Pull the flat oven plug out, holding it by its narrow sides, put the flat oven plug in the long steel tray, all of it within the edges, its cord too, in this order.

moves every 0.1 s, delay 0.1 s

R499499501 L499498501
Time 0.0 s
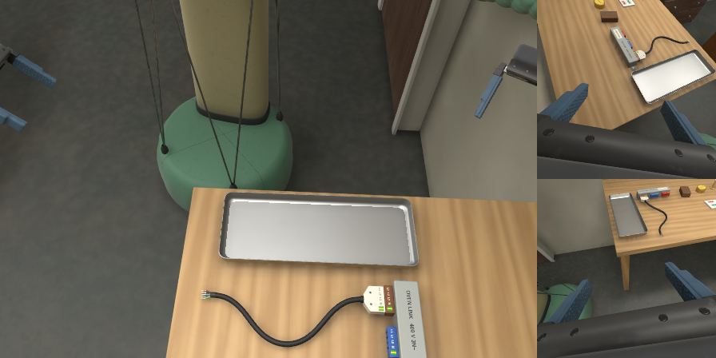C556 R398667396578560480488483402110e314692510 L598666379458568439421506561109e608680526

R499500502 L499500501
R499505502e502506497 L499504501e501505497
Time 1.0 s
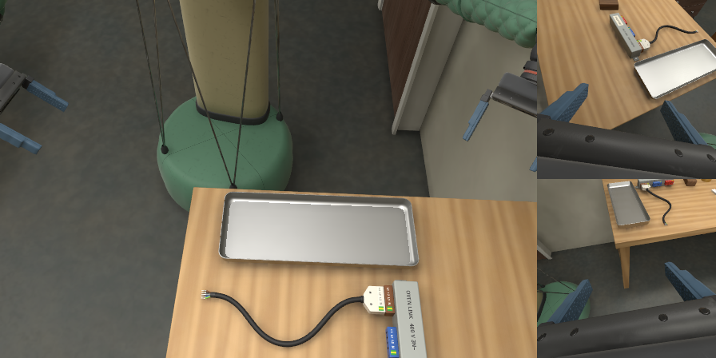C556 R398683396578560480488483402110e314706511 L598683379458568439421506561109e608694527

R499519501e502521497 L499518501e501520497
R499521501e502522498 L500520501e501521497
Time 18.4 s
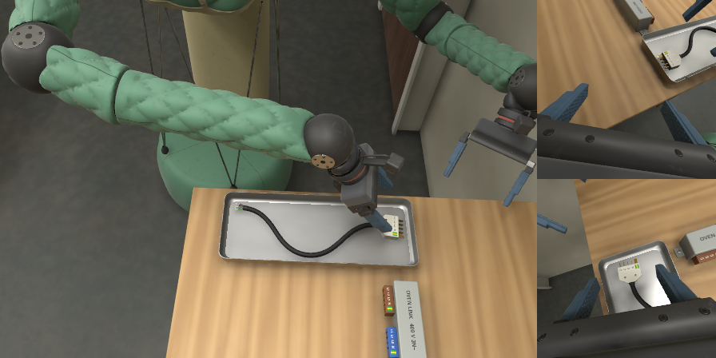C556 R552705367559580490484500401085e400650410 L598711379458568439421506561109e608725527

R488468503
R492479502
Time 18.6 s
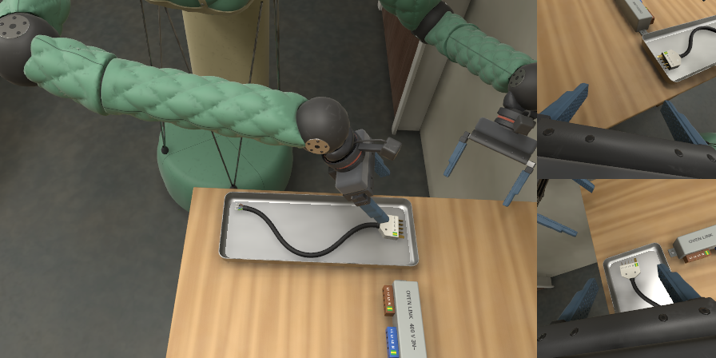C556 R549696368559580490484500401090e396645410 L598711379458568439421506561109e608725527

R497489502
hold
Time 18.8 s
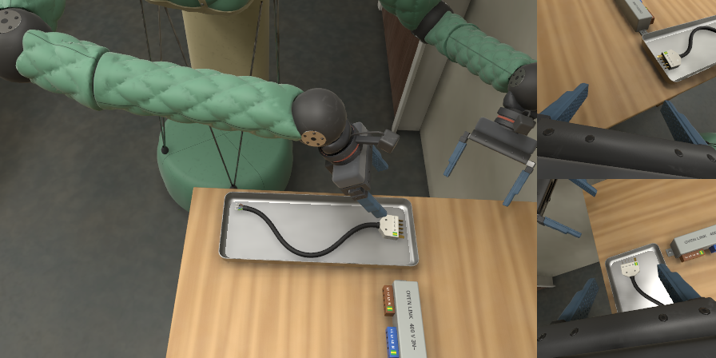C556 R548693368559580490484500401090e394643409 L598711379458568439421506561109e609725527

hold
hold
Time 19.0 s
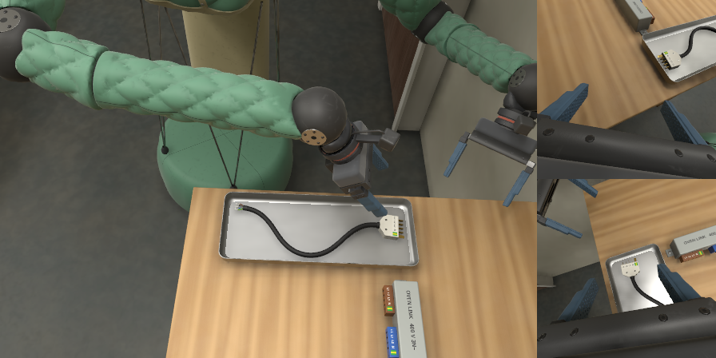C556 R548693368559580490484500401090e394642409 L598711379458568439421506561109e608725527

hold
hold
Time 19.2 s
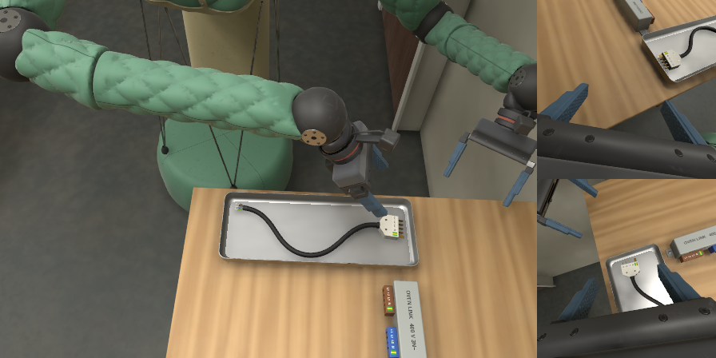C556 R548693368559580491484500401090e394642409 L598711379458568439421506561109e608725527

hold
hold
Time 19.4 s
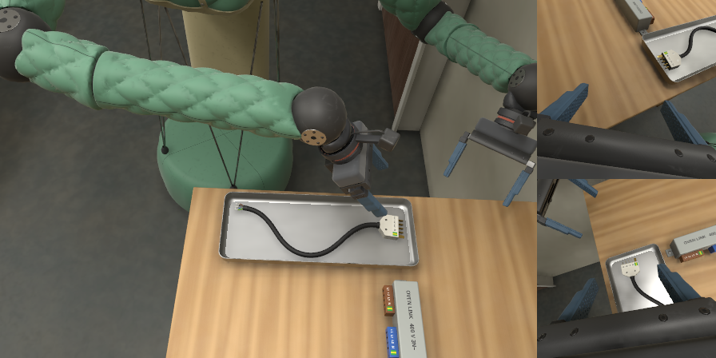C556 R548693368559580491484500401090e394642409 L598711379458568439421506561109e608725527

hold
hold
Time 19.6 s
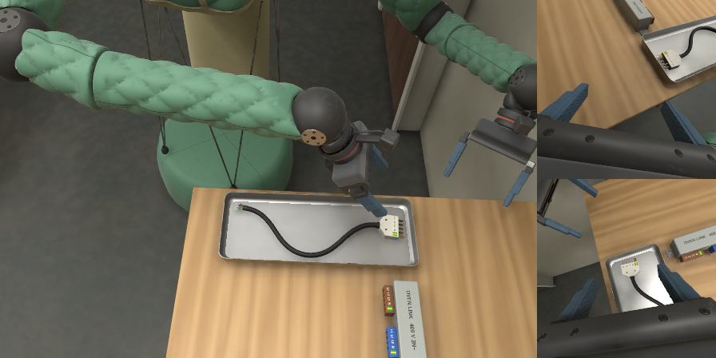C556 R548693368559580491484500401090e394642409 L598711379458568439421506561109e608725527

done
